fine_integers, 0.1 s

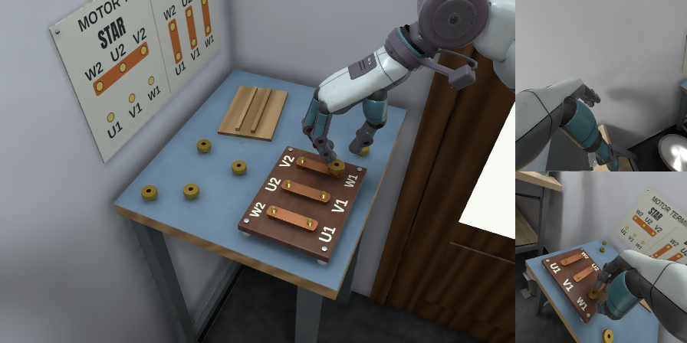R 637 -421 84, 0 -1 -100, 92 39 0, 22, tips 15 37 152, 36 78 154, 9 81 154. L 825 152 330, 0 0 -100, -100 0 0, 119, tips 21 13 152, 30 -130 154, 6 -130 154. Base. Camera 518 105 570, 33 -62 -71, -90 -43 -4
63687,-42063,8426,17320,26133,-29,2201,1503,3727,15201,3554,7842,15356,890,8094,15391,82547,15170,32996,22211,-22211,15,11900,2135,1349,15194,2995,-12957,15361,581,-13008,15449,0,0,0

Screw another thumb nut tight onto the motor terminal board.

62472,-47203,8826,18221,25513,-32,3522,2003,3027,15301,3463,8534,15470,890,8593,15491,82500,15128,32957,22213,-22207,-1,11900,2133,1349,15194,2996,-12957,15361,581,-13008,15449,-6,2,-1
